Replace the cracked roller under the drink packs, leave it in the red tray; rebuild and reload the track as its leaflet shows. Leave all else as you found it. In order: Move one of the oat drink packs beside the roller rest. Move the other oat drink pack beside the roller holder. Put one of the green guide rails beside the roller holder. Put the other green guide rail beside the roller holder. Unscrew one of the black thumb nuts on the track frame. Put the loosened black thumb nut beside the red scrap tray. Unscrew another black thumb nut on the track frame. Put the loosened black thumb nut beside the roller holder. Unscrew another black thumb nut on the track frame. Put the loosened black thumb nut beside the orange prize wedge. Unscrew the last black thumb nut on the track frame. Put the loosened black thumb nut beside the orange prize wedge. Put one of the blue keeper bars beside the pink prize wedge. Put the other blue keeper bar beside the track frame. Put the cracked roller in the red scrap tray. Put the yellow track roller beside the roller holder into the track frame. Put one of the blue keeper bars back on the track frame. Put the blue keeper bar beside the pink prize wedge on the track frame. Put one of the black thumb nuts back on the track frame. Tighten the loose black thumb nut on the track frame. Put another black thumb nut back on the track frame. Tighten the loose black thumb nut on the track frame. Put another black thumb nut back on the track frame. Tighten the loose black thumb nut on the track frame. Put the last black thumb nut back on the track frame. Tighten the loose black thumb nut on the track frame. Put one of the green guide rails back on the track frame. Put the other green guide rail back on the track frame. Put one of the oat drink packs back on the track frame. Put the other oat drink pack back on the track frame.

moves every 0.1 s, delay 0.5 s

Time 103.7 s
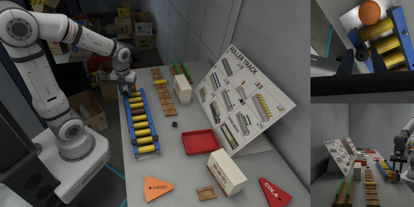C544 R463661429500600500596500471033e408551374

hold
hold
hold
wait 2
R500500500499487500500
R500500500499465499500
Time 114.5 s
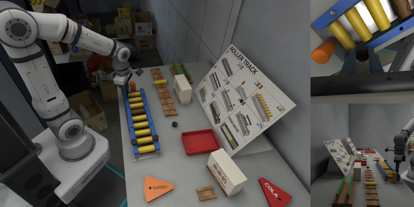C544 R463661429500600499495499400023e408551374

hold
R500500500501500500510
hold
hold
R500500500500500500500
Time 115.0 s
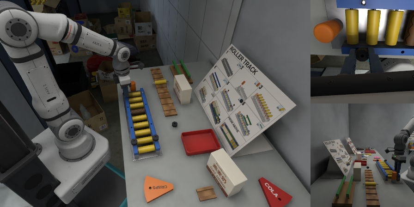C544 R463661429500600500533500406023e408551374

hold
hold
R500500500500512500500
R500500500500533500500
R500500500500547500500
R500500500500551500500
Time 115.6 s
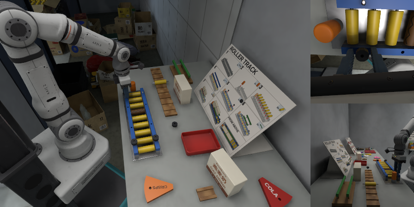C544 R463661429500600500534500406033e408551374

R500500500500552500500
R500500500500552500500
R500500500501552500500
R500500500501552500500
R499500500500552501500
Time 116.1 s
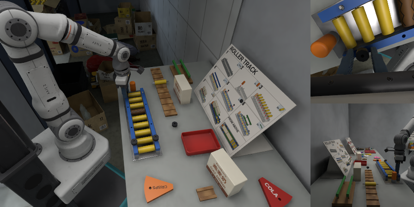C544 R463661429500600500473500404033e408551374

R500500500500552501500
R500499500500552501500
R500499500500552500500
R500500500500551500500
R500500500500551500500
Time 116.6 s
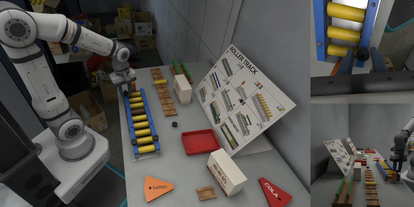C544 R463661429500600500405500469033e408551374

R500500500500552501500
R500500500501552501500
R500500500501552500500
R500500500500552500500
R500500500500552500500
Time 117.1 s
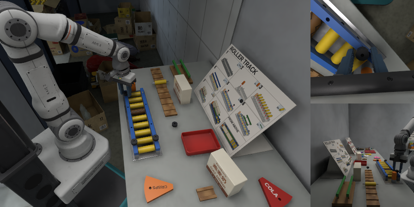C544 R463661429500600500421500561033e408551374

R500500500500552501500
R500500500500552501500
R500500500500552500500
R500500500500552500500
R500499500501552500500
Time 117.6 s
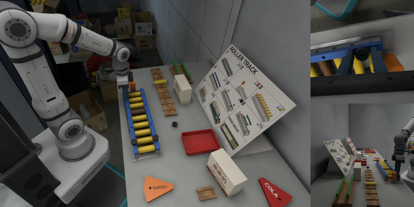C544 R463661429500600500508500600033e408551374

R500500500500540500500
R500500500500519500500
hold
hold
R500500500500500500500
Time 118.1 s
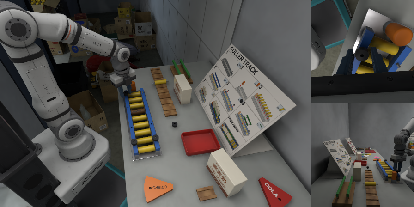C544 R463661429500600500587500549033e408551374

hold
hold
R499499500500500500481
hold
R500500500
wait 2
